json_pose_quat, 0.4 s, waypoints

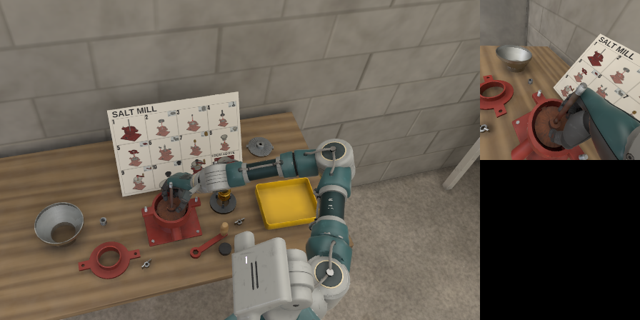R 569 -108 878, -2 29 -96, 98 18 3, 24, tips 15 20 124, 15 74 125, 7 43 74, -10 40 66, -22 40 59. Base. Camera -87 302 2153, 42 -43 -80, -61 -78 10
{"arm": {"position": [0.569, -0.108, 0.878], "rotation": [0.100, -0.630, -0.763, -0.105], "gripper": 0.024, "thumb": [0.015, 0.020, 0.124], "index": [0.015, 0.074, 0.125], "middle": [0.007, 0.043, 0.074], "ring": [-0.010, 0.040, 0.066], "little": [-0.022, 0.040, 0.059]}, "base": [0.000, 0.000, 0.000]}

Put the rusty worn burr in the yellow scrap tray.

{"arm": {"position": [0.569, -0.108, 0.864], "rotation": [0.102, -0.629, -0.763, -0.107], "index": [0.015, 0.074, 0.126], "middle": [0.007, 0.043, 0.075], "little": [-0.021, 0.040, 0.059]}}
